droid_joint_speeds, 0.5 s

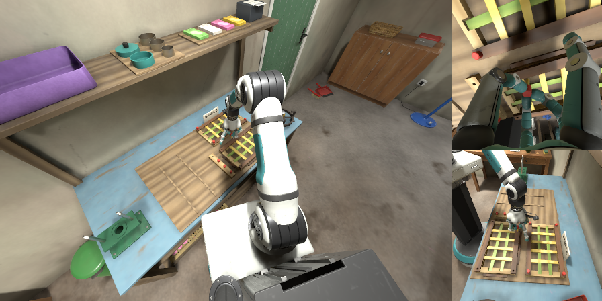R joints 5 46 91 1 44 127, 646 -49 113, 0 1 -100, -67 -74 0, 11, tips 0 -13 132, 92 -30 144, 8 11 132, -8 11 132, -90 -29 145. Torso joints 785. Base. Camera 13 167 881, 56 -16 -81, -27 -96 0

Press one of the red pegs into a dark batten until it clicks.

[0.29, 0.36, -0.67, -0.01, 0.31, -0.75, 1.00, 0.000, 0.000, 0.000, -0.005, 0.001, 0.003, 0.000, 0.000, 0.000, 0.000, 0.000, 0.000, 0.001, 0.002, 0.002, 0.000, 0.000, 0.000, 0.000]
